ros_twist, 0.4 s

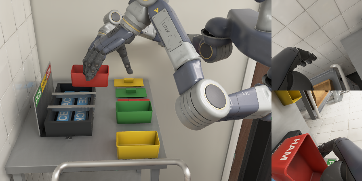R 563 -348 212, 51 -7 -86, 13 99 0, 88, tips 15 -6 125, 24 99 126, 6 93 126, -10 42 56, -22 42 51. L 535 49 389, 0 0 -100, -100 0 0, 96, tips 15 12 123, 21 -106 124, 4 -106 125, -13 -107 122, -28 -104 102. Base. Camera 623 802 754, -19 -85 -49, -98 20 2

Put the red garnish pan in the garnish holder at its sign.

right_twist: {linear: {x: 0.124, y: -0.189, z: -0.041}, angular: {x: 0.00, y: 0.00, z: 0.00}}
right_gripper: {position: 0.072}
right_thumb: {thumb_x: 0.000, thumb_y: 0.000, thumb_z: 0.000}
right_index: {index_x: 0.000, index_y: 0.000, index_z: 0.000}
right_middle: {middle_x: 0.000, middle_y: 0.000, middle_z: 0.000}
right_ring: {ring_x: 0.000, ring_y: 0.000, ring_z: 0.000}
right_little: {little_x: 0.000, little_y: 0.000, little_z: 0.000}
left_twist: {linear: {x: 0.000, y: 0.000, z: 0.000}, angular: {x: 0.00, y: 0.00, z: 0.00}}
left_gripper: {position: 0.096}
left_thumb: {thumb_x: 0.000, thumb_y: 0.000, thumb_z: 0.000}
left_index: {index_x: 0.000, index_y: 0.000, index_z: 0.000}
left_middle: {middle_x: 0.000, middle_y: 0.000, middle_z: 0.000}
left_ring: {ring_x: 0.000, ring_y: 0.000, ring_z: 0.000}
left_little: {little_x: 0.000, little_y: 0.000, little_z: 0.000}
cmd_vel: {linear: {x: 0.000, y: 0.000}, angular: {z: 0.000}}
